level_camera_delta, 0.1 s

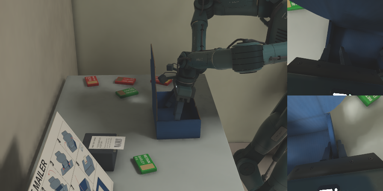R 92 822 1548, -56 83 3, -6 -7 100, 17. L 113 764 1342, -19 97 -12, -3 11 99, 30. Base. Camera 850, -1 45 89, 100 1 0

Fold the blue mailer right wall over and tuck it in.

R498518499504501504507 L501511499502500498499 B500500500
